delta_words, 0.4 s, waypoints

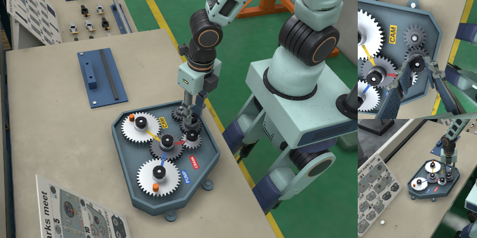R 90 726 652, 0 100 1, 71 0 70, 31. Base. Camera 828, 5 75 65, 100 -7 0

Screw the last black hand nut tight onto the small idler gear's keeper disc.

R left 1 tipaway 0 open 15 B500500500
